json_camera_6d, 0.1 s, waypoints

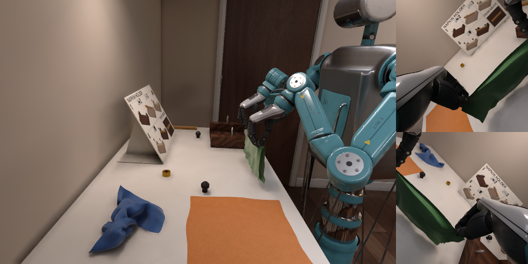R 208 -28 1049, -4 95 30, -100 -2 -6, 0, tips 13 40 125, 19 50 125, 4 49 125. L 203 36 841, -4 95 30, 100 7 -7, 0, tips 14 -37 125, 19 -51 126, 3 -48 125. Base. Camera 436, 4 -95 -30
{"right": {"position": [0.208, -0.028, 1.049], "rotation": [0.054, 0.301, -0.952, -0.998, -0.023, -0.064], "gripper": 0.000, "thumb": [0.013, 0.040, 0.125], "index": [0.019, 0.050, 0.125], "middle": [0.004, 0.049, 0.125]}, "left": {"position": [0.203, 0.036, 0.841], "rotation": [0.090, -0.298, 0.950, 0.995, 0.066, -0.073], "gripper": 0.000, "thumb": [0.014, -0.037, 0.125], "index": [0.019, -0.051, 0.126], "middle": [0.003, -0.048, 0.125]}, "base": [0.000, 0.000, 0.000]}

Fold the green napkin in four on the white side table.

{"right": {"position": [0.202, -0.010, 1.056], "rotation": [0.057, 0.302, -0.951, -0.998, -0.017, -0.065], "gripper": 0.000, "thumb": [0.017, 0.060, 0.118], "index": [0.020, 0.037, 0.120], "middle": [0.004, 0.044, 0.122]}, "left": {"position": [0.198, 0.054, 0.847], "rotation": [0.089, -0.295, 0.951, 0.995, 0.069, -0.071], "gripper": 0.001, "thumb": [0.017, -0.057, 0.118], "index": [0.019, -0.037, 0.120], "middle": [0.004, -0.044, 0.123]}, "base": [0.000, 0.000, 0.000]}
